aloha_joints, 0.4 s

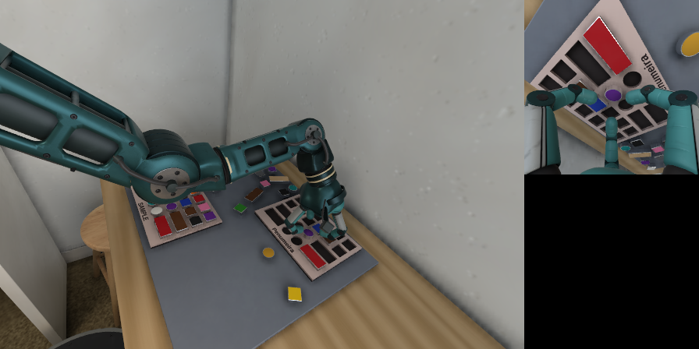R joints 0 42 58 -33 -79 -113, 643 -56 36, 7 5 -100, -42 91 2, 45, tips 0 -31 136, 27 15 137, -27 15 136. Torso joints 654. Base. Camera 283 -324 476, 47 66 -58, 86 -50 12
[0.007, 0.725, 1.019, -0.584, -1.381, -1.969, 0.31, 0.000, -0.031, 0.136, 0.027, 0.015, 0.137, -0.027, 0.015, 0.136, 0.654, 0.000, 0.000, 0.000]

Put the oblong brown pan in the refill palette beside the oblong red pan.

[0.016, 0.696, 1.090, -0.517, -1.311, -2.254, 0.31, 0.000, -0.031, 0.136, 0.027, 0.016, 0.136, -0.027, 0.015, 0.136, 0.654, 0.000, 0.000, 0.000]
